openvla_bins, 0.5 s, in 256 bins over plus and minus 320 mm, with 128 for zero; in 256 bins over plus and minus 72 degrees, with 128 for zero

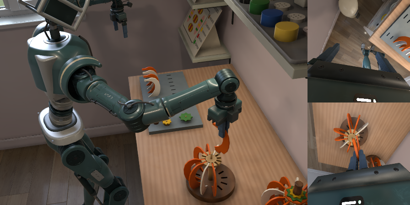R 236 103 1158, 7 80 60, 79 -40 45, 5. L -184 -396 1915, 7 80 59, 50 48 -72, 110. Base. Camera 1902, -7 -81 -59

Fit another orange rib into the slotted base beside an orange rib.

136 167 122 128 134 132 0 128 128 128 128 128 128 255 128 128 128
